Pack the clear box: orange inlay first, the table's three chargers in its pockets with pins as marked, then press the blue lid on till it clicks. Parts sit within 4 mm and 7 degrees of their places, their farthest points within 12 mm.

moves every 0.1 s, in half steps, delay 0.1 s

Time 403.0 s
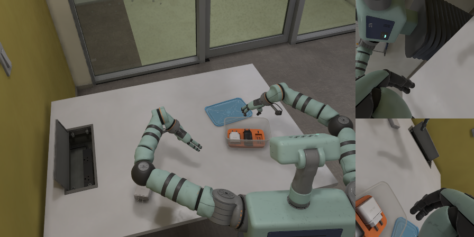C544 R576777541500595530400498506048t513509605i518569606m503570605e648737475 L500777497533589532426503568081t513510603i518411604m503410606e457739430

hold
hold
B499502498
B495508488
B487517473
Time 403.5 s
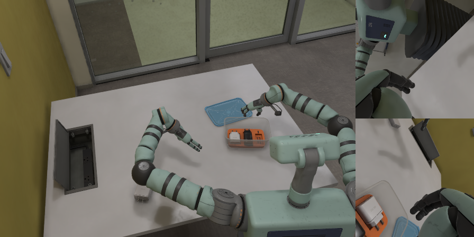C544 R576778542501595530400498506048t513509605i518569606m503570605e648737475 L500777497532589531426503568081t513510603i518411604m503410606e456740430

R498494494500500500500 L497496495 B480527457
B475536445
B471542437
B469543434
B471542435
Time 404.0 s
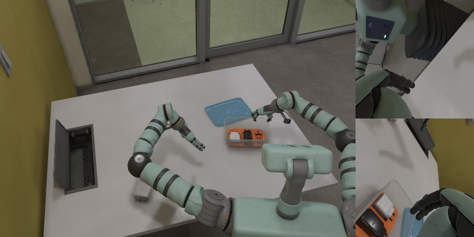C544 R588777530505595530403498523048t513509605i518569606m503570605e647737452 L505777499537589526439503579081t513510603i518411604m503410606e450739440

B474538442
B478530452
B485520467
B493510484
hold
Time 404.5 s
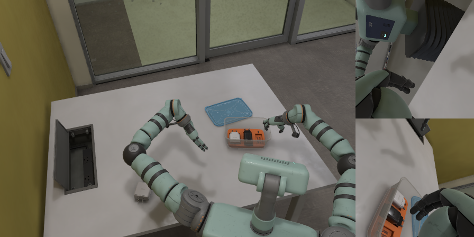C544 R597778514512595528409499542048t513509605i518569606m503570605e641738426 L510777500542589517456503590081t513510603i518411604m503410606e447740454

hold
hold
hold
hold
hold
